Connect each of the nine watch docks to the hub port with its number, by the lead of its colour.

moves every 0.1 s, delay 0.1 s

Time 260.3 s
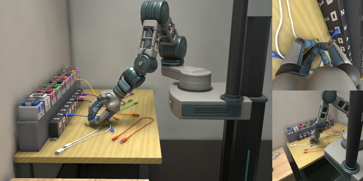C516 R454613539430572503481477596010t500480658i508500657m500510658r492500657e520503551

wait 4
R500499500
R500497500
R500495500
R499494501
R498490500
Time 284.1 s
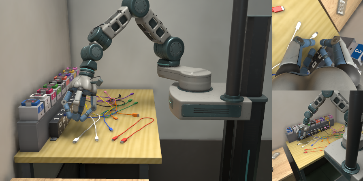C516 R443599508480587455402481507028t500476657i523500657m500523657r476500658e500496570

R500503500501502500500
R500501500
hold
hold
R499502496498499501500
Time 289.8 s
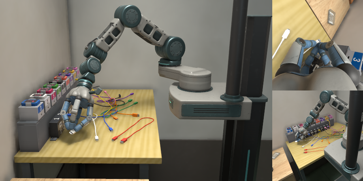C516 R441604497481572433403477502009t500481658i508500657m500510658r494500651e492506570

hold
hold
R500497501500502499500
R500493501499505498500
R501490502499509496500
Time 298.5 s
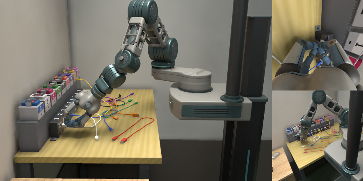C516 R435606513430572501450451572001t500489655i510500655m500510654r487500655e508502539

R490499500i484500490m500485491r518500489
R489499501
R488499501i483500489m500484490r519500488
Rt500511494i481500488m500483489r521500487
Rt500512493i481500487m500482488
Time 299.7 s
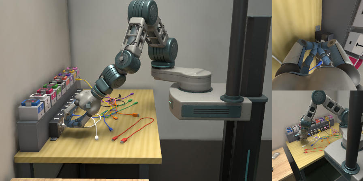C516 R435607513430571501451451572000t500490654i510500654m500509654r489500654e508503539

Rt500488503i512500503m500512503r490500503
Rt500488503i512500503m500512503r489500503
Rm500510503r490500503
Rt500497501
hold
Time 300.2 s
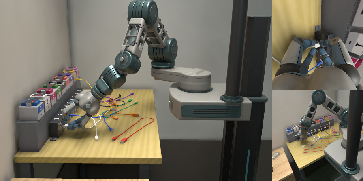C516 R434607513429571501452451572025t500477657i522500657m500522657r478500657e508503538

Rr499500500
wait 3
R501499500
R504497500
R507494500
R510491500
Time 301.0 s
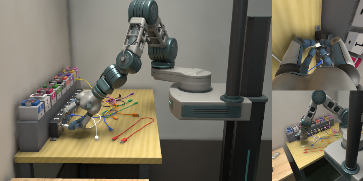C516 R436605513429571501451451572025t500478657i522500657m500522657r477500657e509502539

R513489500
R515488500
R516488499
R513490499
R510492499
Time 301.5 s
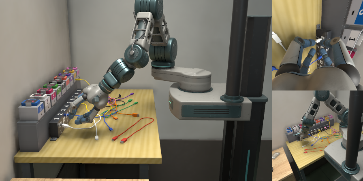C516 R444600513429571501451451572025t500478657i522500657m500522657r477500657e515497542

R505496500
hold
R500500500
hold
R499500500
R495504501
R489508501501499500500e494507500
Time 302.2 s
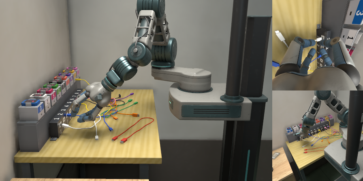C516 R445599513429571501451451572025t500478657i522500657m500522657r477500657e515496542

R484513501
R482516502500499500500
R484516501
R488513500
R493509500
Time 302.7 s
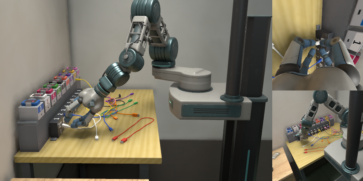C516 R436606513430571501451450571025t500478657i522500657m500522657r477500657e509503539

R496506500
R498503500
hold
hold
Rt500505500i495500500m500495500r505500500
R501501500500501500500
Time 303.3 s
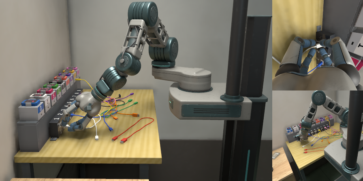C516 R435608513429571501450450571025t500478657i522500657m500522657r477500657e508504539

Rt500505500m500495500
Rt500505500i495500500m500495500r505500500
Rt500504500i496500500m500496500r505500500
R500499500t500503499i496500498m500495498r504500498
R499495500t500504497i493500496m500492496r507500496
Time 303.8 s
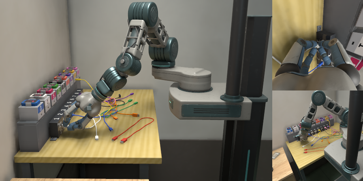C516 R435608513429571501451450572011t500485658i515500657m500516658r484500658e508504538

R497492500t500505497i492500496m500491496r508500496
R496493501t500505498r508500497
R495497501t500506498i494500497m500493497r509500496
R494499501i493500497r510500496
R493500501t500507497i492500496m500492496r511500495
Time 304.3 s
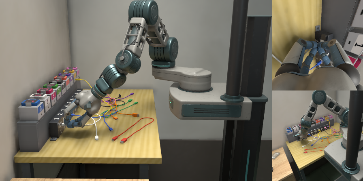C516 R435606513430571501451450571005t500487657i511500655m500510656r486500657e508503539

R492500501t500508496i491500495m500491495r512500494
R491500501i490500495m500490494r513500493
R490500501t500509495i489500494m500489493r514500492
R490500502t500508496i490500495m500490494r513500493
R491500502t500504498i496500498m500496498r507500497
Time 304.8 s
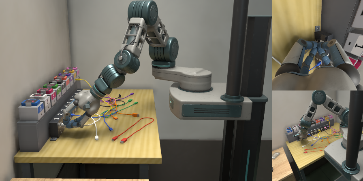C516 R434606513430572501450450571004t500487656i510500655m500510655r486500656e507503539

Rt500504499i497500499r506500498
hold
hold
R497500501
R500500500t500504498m500496498
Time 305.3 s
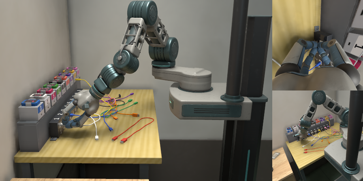C516 R433606513430572501450450571005t500486657i511500656m500511656r486500657e507503539

R500500500t500501499i500500499m500500499r503500498
R500500500t500495500i507500501m500507501r497500500
Rt500492501i511500502m500511502r492500501
R500501500t500492501i510500502r492500501
Ri507500501m500507501r493500501
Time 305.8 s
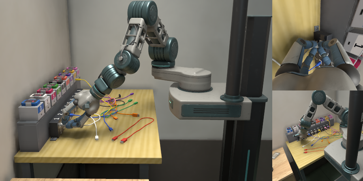C516 R434606513429571501451450572018t500481657i518500657m500518657r482500657e508503539

Rr497500500
hold
hold
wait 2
R500499500
R501498500
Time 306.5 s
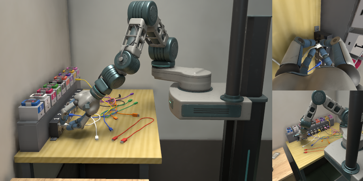C516 R434606513429571501451450571026t500477658i523500657m500523657r477500657e508503539

R504497500
R506495500
R510492500
R513489500
R515488500
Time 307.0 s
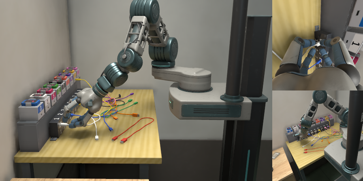C516 R438603513429571501451450571026t500477658i523500657m500523657r477500657e511500540

R515487499
R514490499
R510492500
R505496500
hold
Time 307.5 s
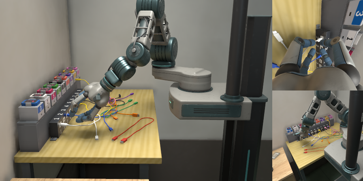C516 R444598513429571501451450572026t500477658i523500657m500523657r477500657e516496542

hold
hold
R495502500500501500500
R489506500500503500500
R483510501500503500500
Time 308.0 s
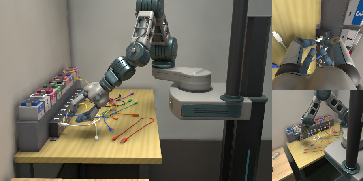C516 R442599512429571503452450572026t500477658i523500657m500523657r477500657e514498541

R480513501500502500500
R483513501
R488512500500501501500
R493508500
R496505500500500500500
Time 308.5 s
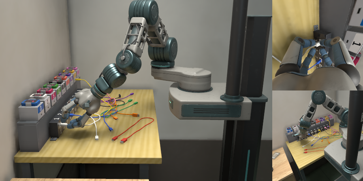C516 R434606513429570505455449574026t500477658i523500657m500523657r477500657e508503537

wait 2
R500500500
hold
Rt500506500i495500500m500495500r505500500
hold
R501500501500499500500t500506500i495500500m500495500r505500500
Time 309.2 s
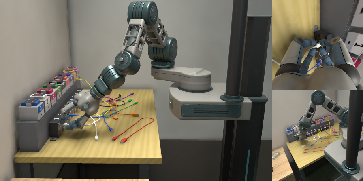C516 R434606513429571505454450573022t500480658i521500657m500521658r479500657e508504537

Rt500505500i495500500m500495500r505500500
Rt500502500i497500500m500497500r503500500
Rt500506497i492500497m500492497r508500497
Rt500509495i488500494m500488494r512500494
R498500501500498500500t500507497i492500496m500492496r509500496
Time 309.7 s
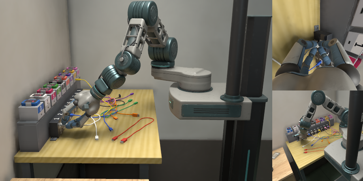C516 R434606513429571504454450573008t500486657i513500656m500513656r485500657e508503537

R496499501500497500500r508500496
R495499502t500507497i494500497m500494497r509500495
R494500502t500508496i493500496m500493496r511500494
R493500501i492500496m500492496
R493500501
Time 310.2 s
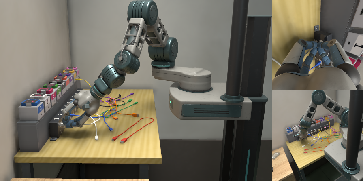C516 R434606513430571502451450571004t500487657i510500655m500510655r486500656e507503539

R492500501t500508496
R491501502m500492496r512500494
hold
R491500501i492500496
Rt500509496i492500495
hold
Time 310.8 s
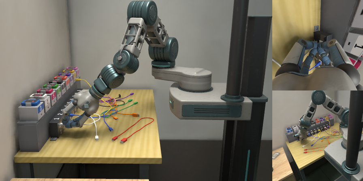C516 R433606513430572502451450571004t500487657i510500655m500510655r486500656e507503539

R492500501
R496500501
R500500500m500492495
R500500500t500504497i497500498m500496497r508500496
R500500500t500496500i505500501m500505501r498500500
Rt500491501i511500503m500512503r492500501
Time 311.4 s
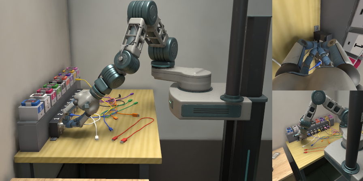C516 R433606513429571502452450572006t500486657i511500655m500511655r486500656e508503538

Rt500491501i511500503r491500501
Rt500492501r492500501
Rt500497500r496500501
Ri502500500r499500500
Rt500501500m500501500
hold
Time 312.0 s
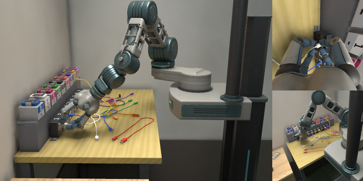C516 R434606513429571502452450572026t500477658i522500657m500522658r477500657e508503538

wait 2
R501499500
R503497500
R506494500
R510491500
R514489500
